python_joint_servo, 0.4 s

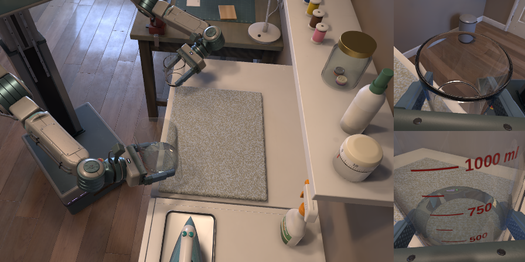R joints 47 -11 39 67 -68 86, 780 85 112, 22 93 -28, 97 -20 10, 107. L joints 11 36 83 101 -100 92, 502 336 91, -7 -90 -43, -100 8 0, 74. Torso joints 862. Camera 1216 -184 929, -44 41 -80, 65 76 3
right.servo_j([0.812, -0.184, 0.678, 1.170, -1.191, 1.495])
right.gripper.move(0.107)
left.servo_j([0.198, 0.637, 1.456, 1.756, -1.748, 1.598])
left.gripper.move(0.074)
torso.move(0.862)

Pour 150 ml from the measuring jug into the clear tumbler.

right.servo_j([0.799, -0.187, 0.698, 1.204, -1.142, 1.347])
right.gripper.move(0.097)
left.servo_j([0.318, 0.401, 1.459, 1.539, -1.777, 1.707])
left.gripper.move(0.064)
